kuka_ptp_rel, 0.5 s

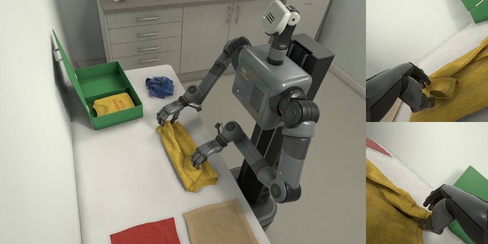R joints -37 56 -21 120 -54 -18 95, 397 -269 48, 41 6 -91, 90 13 42, 34, tips 17 22 124, 26 72 125, 6 72 125, -15 72 121. L joints 16 35 -90 120 -40 -97 100, 342 24 50, 33 5 -94, -93 -14 -33, 33, tips 16 -22 124, 26 -72 125, 6 -72 125, -15 -72 121. Torso joints 658. Base. Camera 768 720 1106, -31 -64 -70, -92 38 5

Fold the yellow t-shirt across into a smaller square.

R: PTP_REL {A1 1.58, A2 22.28, A3 -2.19, A4 9.92, A5 22.60, A6 -6.76, A7 -4.16}
R: GRIP(40.6)
R: SET_thumb({thumb_x -0.1, thumb_y -1.4, thumb_z 0.0})
R: SET_index({index_x 0.2, index_y 0.9, index_z 0.0})
R: SET_middle({middle_x 0.0, middle_y 0.5, middle_z 0.0})
R: SET_ring({ring_x -0.2, ring_y 1.0, ring_z 0.0})
L: PTP_REL {A1 -0.15, A2 7.35, A3 1.58, A4 11.24, A5 7.57, A6 3.89, A7 -6.73}
L: GRIP(40.5)
L: SET_thumb({thumb_x 0.0, thumb_y 1.4, thumb_z 0.0})
L: SET_index({index_x 0.3, index_y -1.3, index_z 0.1})
L: SET_middle({middle_x 0.0, middle_y -1.0, middle_z 0.0})
L: SET_ring({ring_x -0.3, ring_y -1.4, ring_z 0.1})
